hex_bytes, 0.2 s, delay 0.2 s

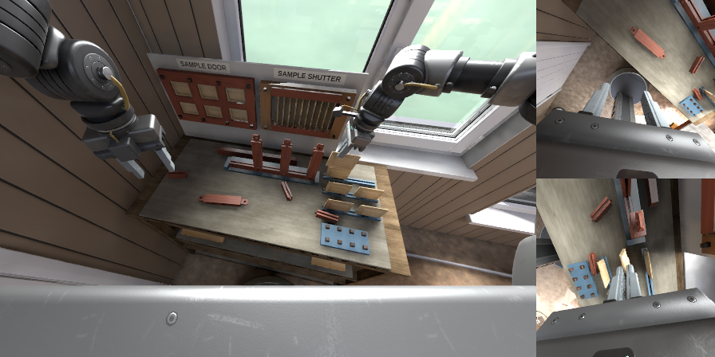R 259 461 442, -18 98 4, 20 -1 98, 5. L -260 320 256, 0 100 0, 96 0 29, 56. Base. Head 0 54. Camera 709, 0 81 58, 100 0 0

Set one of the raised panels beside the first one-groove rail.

A0181E7207F87DF800FFF8008008008008008007CA800800800800800
